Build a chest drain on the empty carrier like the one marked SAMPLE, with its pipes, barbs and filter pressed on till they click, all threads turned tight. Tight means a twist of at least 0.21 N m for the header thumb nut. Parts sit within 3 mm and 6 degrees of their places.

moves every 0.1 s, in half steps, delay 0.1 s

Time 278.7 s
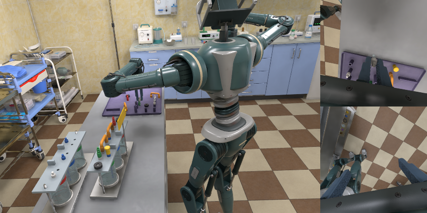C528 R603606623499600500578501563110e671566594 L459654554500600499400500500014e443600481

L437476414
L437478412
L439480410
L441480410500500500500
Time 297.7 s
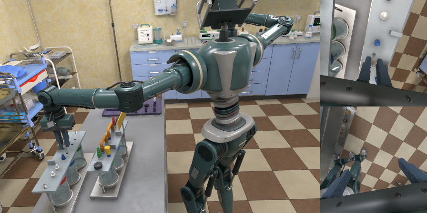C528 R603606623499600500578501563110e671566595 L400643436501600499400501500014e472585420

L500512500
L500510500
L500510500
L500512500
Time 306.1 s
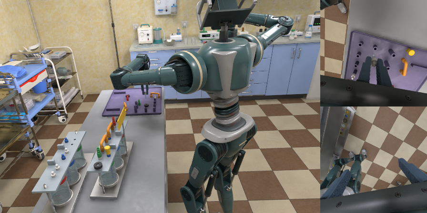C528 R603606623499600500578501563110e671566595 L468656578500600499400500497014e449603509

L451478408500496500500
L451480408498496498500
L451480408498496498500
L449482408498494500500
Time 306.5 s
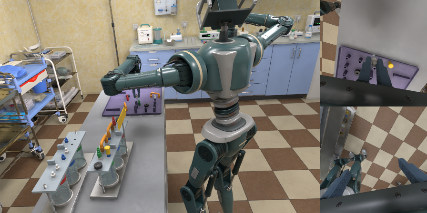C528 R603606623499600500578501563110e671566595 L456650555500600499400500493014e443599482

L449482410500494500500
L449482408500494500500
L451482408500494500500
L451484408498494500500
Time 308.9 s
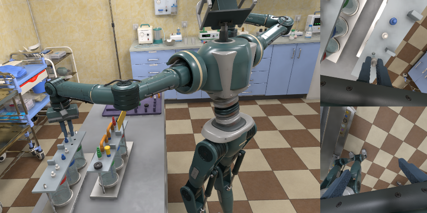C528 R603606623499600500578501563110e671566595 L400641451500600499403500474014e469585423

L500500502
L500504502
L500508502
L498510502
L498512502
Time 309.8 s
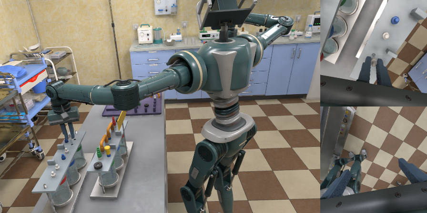C528 R603606623499600500578501563110e671566595 L400644451500600499403500474014e469585423

L500512500
L500512500
L500512500
L500510500
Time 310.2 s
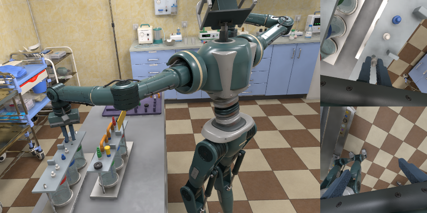C528 R603606623499600500578501563110e671566595 L400646451500600499403500474014e468585423

L500510500
L500512500
L500512500
L500510500
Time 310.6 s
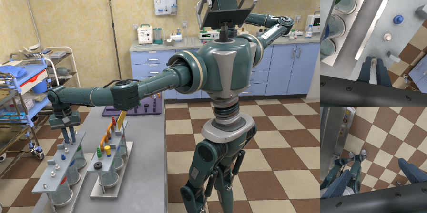C528 R603606623499600500578501563110e671566595 L400649451500600499403500474014e468585423

L500510500
L500508500
L500504500
hold
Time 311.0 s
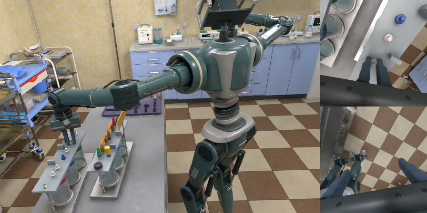C528 R603606623499600500578501563110e671566595 L400651451500600499403500474014e468585424

hold
L500502500498500500514
hold
hold
hold
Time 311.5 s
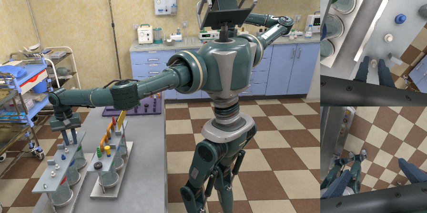C528 R603606623499600500578501563110e671566595 L400651451500600498403500474028e468585424

L500494500
L500484500e500506498
L506466510e504506496
L514448528
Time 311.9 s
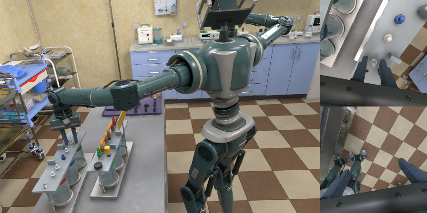C528 R603606623499600500578501563110e671567595 L400649451500600498403500474028e468585423

L526450554
L538470578
L547490592
L549500594
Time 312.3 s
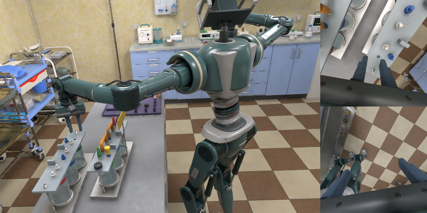C528 R603606623499600500578501563110e671567595 L405640462500600498403499474028e468585423

L549504596502500498500
L549506596
L549508596
L549508594
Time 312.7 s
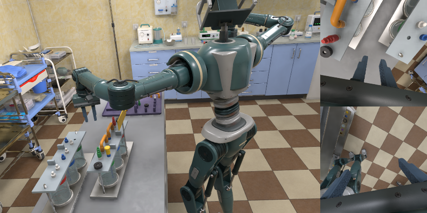C528 R603606623499600500578501563110e671567595 L416641483500600498403500474028e464586427

L549510594
L547512594
L547512594
L549512596e458514562
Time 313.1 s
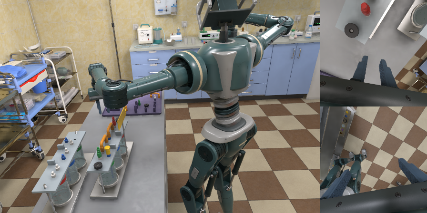C528 R603606623499600500578501563110e671567595 L428644507500600499403500474028e454591440

L549514594e462512572
L547512594e465512580
L549514594
L547514594500500500500
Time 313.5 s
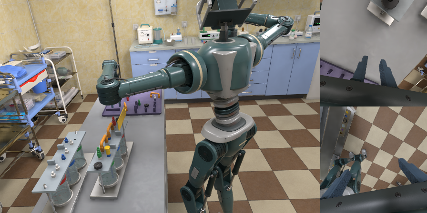C528 R603606623499600500578501563110e671566595 L438647528500600498403500474028e447594457

L547516594
L549516594
L549516594
L547516594
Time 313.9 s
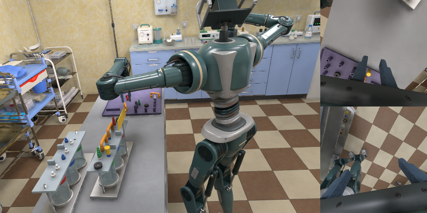C528 R603606623499600500578501563110e671566595 L447650546500600498403500474028e443597472

L547516594
L547516592
L549518592
L547518594
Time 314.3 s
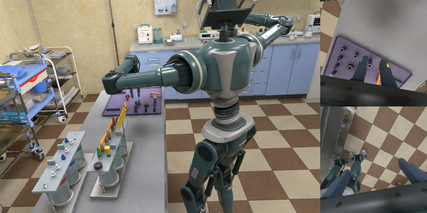C528 R603606623499600500578501563110e671566595 L458653567500600498403500474028e445601494

L547520594e533504596
L547520592
L547522592
L547524592
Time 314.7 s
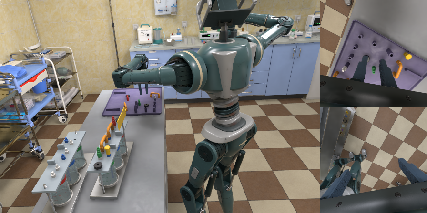C528 R603606623499600500578501563110e671567595 L470659590501600498403500474028e455603520

L545528592
L545534590
L536538574
L524538550
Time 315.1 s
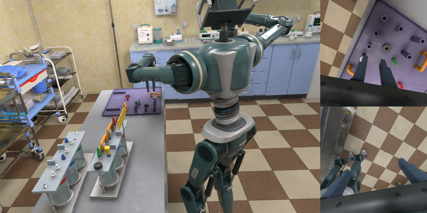C528 R603606623499600500578501563110e671567595 L479664607501600498403500474028e466604535

L512530528
L504514512
hold
hold
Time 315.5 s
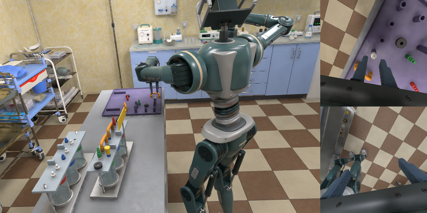C528 R603606623499600500578501563110e671567595 L482670615501600498403500474028e475606542

L498518500
L498538500
L500544500
L500538500
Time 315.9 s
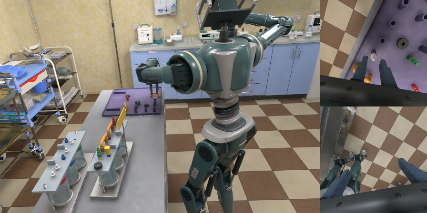C528 R603606623499600500578501563110e671567595 L482674615501600498403500474028e476608542

L500522500
hold
hold
L500500500500500500482
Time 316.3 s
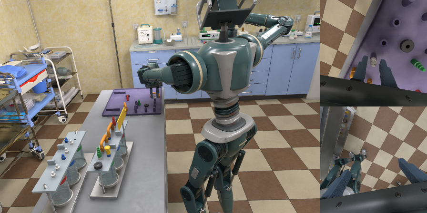C528 R603606623499600500578501563110e671567595 L482680615501600498403500474028e478611542

hold
hold
hold
hold
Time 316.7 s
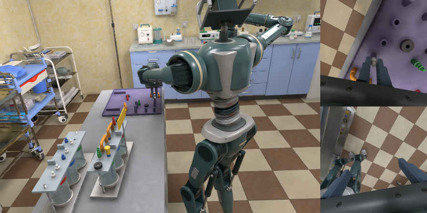C528 R603606623499600500578501563110e671567595 L482680615501600498403500474014e478611542

hold
L500496500
L500480500
L500462500
L500452500
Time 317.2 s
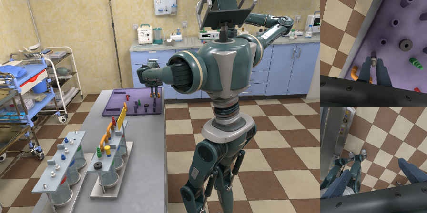C528 R603606623499600500578501563110e671567595 L482677615501600499403500474014e477610542

L498446494
L486444472500502500500
L472446446500504500500
L460456426498504500500
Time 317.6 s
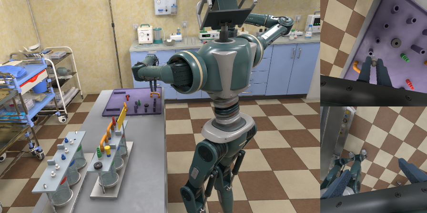C528 R603606624499600500578501563110e671567595 L479664609500600499403500475014e467604536

L453462414498506500500
L453470408500508498500
L451474406498508498500
L451476408498508498500
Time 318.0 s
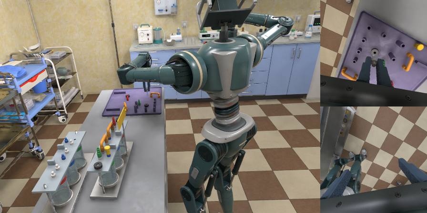C528 R603606623499600500578501563110e671567595 L470657592500600499402500480014e455602522

L451476408498508500500
L449478406498510500500
L449480406500510500500
L449482406500510498500
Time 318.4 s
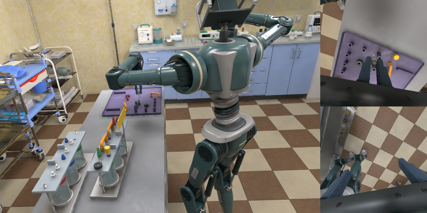C528 R603606623499600500578501563110e671567595 L459651572500600499401500487014e446599502

L451482406498510498500
L449482406498510500500
L449482406500512500500
L451484408500512500500
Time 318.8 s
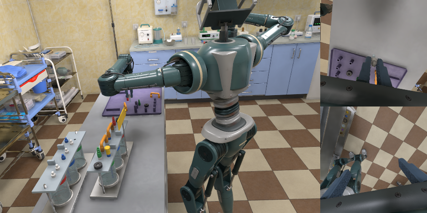C528 R603606623499600500578501563110e671567595 L447647548500600499400500496014e443596474

L451484408500510500500
L451484408498510500500
L449484406498512500500
L449484406500512500500
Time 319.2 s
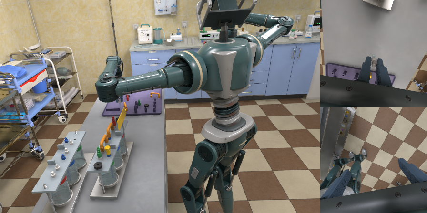C528 R603606623499600500578501563110e671567595 L436643528500600499400500504014e447593455

L449484408500510500500
L449486406500510500500
L449486406500512500500
L449486406500510500500
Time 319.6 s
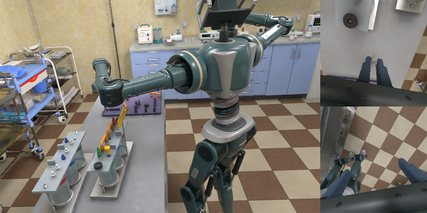C528 R603606623499600500578501563110e671567595 L426640510500600499401500511014e453590443

L449488406500510500500
L449490406498510500500
L449490408498508500500
L449492408500508500500
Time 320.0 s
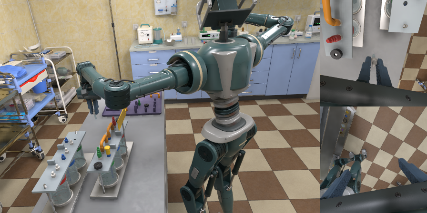C528 R603606623499600500578501563110e671567595 L415637489501600499402501519014e460588432

L449496406500508502500
L449502406500508502500e516500480
L453508410500506500500
L464518430500504500500
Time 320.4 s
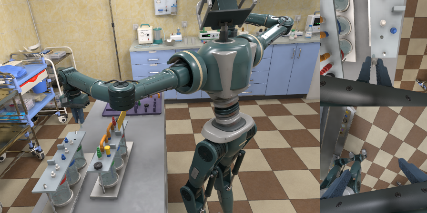C528 R603606623499600500578501563110e671567595 L403637466501600500403501525014e466586426

L476524454
L488516480498502502500
hold
hold
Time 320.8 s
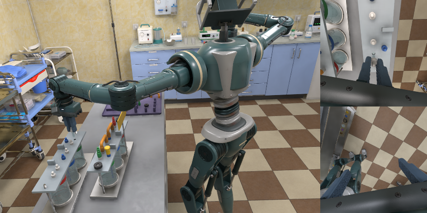C528 R603606623499600500578501563110e671567595 L400641460500600499403501526014e466586426

hold
L500502500
L500506500
L500508500
L500510502
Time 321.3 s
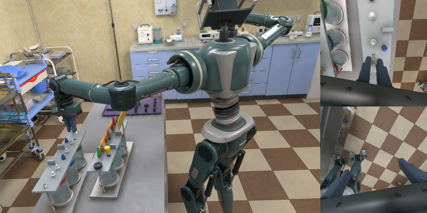C528 R603606623499600500578501563110e671567595 L400641460500600499403500526014e466586425

L500512502
L500512502
L500512500
L502512500
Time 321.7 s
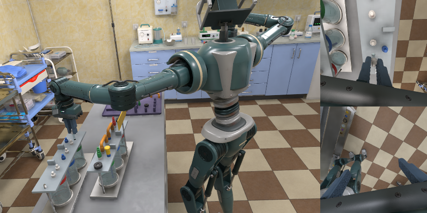C528 R603606623499600500578501563110e671567595 L400644460500600499403500526014e466586426

L500510500
L500510500
L500512500
L500512500
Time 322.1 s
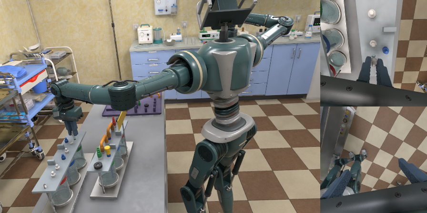C528 R603606623499600500578501563110e671567595 L400646460500600499403500526014e466586426

L500510500
L500510500
L500512500
L500512500
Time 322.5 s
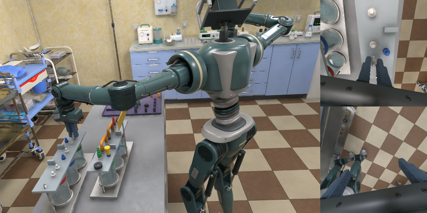C528 R603606623499600500578501563110e671567595 L400648460500600499403500526014e466586426

L500510500
L500510500
hold
L500502500
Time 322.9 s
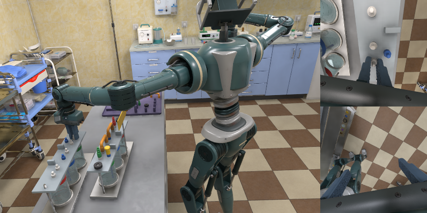C528 R603606623499600500578501563110e671567595 L400651460500600499403500526014e465586426

L500502500
hold
L500502500500500500530
hold
hold
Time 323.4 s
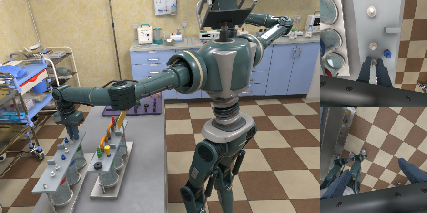C528 R603606623499600500578501563110e671567595 L400651460500600499404500526018e465586426

hold
hold
hold
L500498500
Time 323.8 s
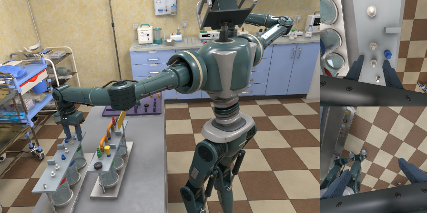C528 R603606623499600500578501563110e671567595 L400651460500600499404500526044e465586426

L500490500
L500476502
L500458518
L498446538
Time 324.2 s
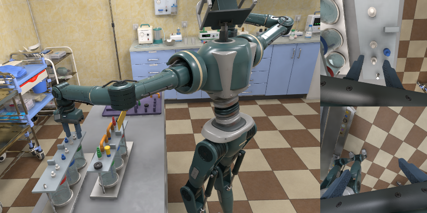C528 R603606623499600500578501563110e671567595 L400646462500600499403500526044e465586426

L498458566
L501480590
L499492600
L499498600
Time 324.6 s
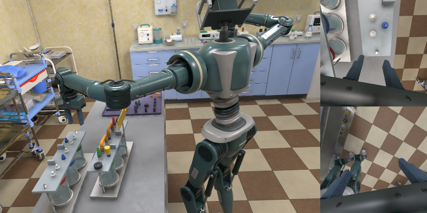C528 R603606623499600500578501563110e671567595 L400640479500600499403500526044e459588434

L499500602
L499502600
L499504600e462506564
L501506600
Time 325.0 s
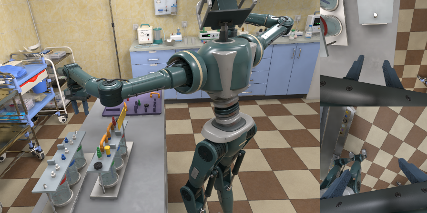C528 R603606623499600500578501563110e671567595 L399640499500600499403500526044e452591444

L499506602
L499510600
L501512600
L501516598
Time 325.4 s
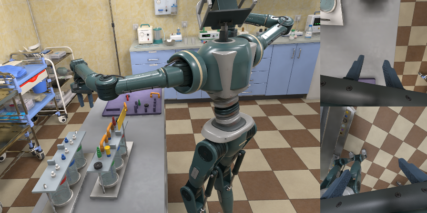C528 R603606623499600500578501563110e671567595 L399642521500600499403501526044e445592460

L499524594
L499532588
L498538564
L500538534
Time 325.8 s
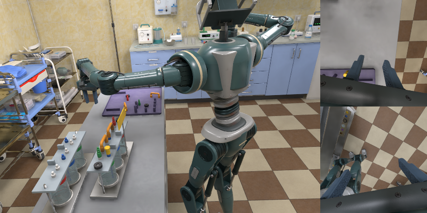C528 R603606623499600500578501563110e671567595 L399648541500600499403501526044e443595479

L500526512
hold
hold
hold
B501499497
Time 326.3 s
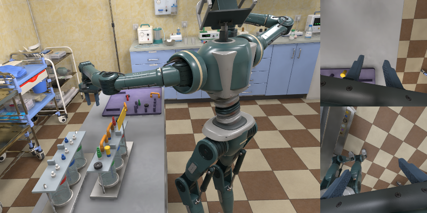C528 R603606623499600500578501563110e671567595 L399653544500600499403500526044e443597484

B505497486
L500500502 B511494471
B518490456
B522486444
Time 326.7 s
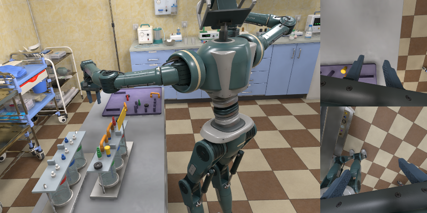C528 R607606624499600500580501560110e674567593 L400653553500600499405500530044e442597492

B525484435
B526484432
B526484432
B524485437
